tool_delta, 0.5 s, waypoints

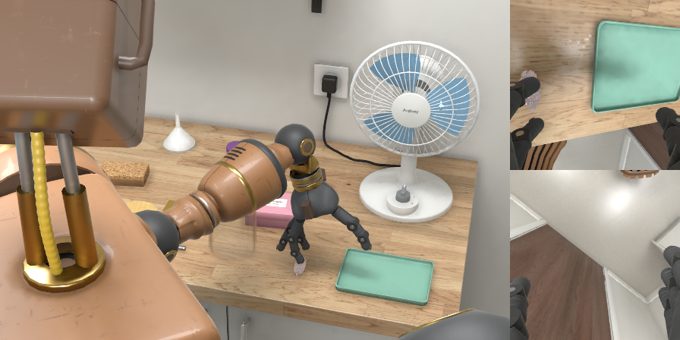R 325 710 507, 0 100 0, -48 0 88, 126, tips 0 -75 145, 23 74 147, 0 74 147, -23 74 147. L 137 1027 1323, 31 95 -10, 91 -32 -27, 126, tips 0 71 145, 23 -61 147, 0 -103 128, -23 -60 147. Camera 1100, -1 54 84, 100 1 0

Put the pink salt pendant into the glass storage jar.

R499500500 L502503537500500500500t500500500i500500499m500500500r500500499
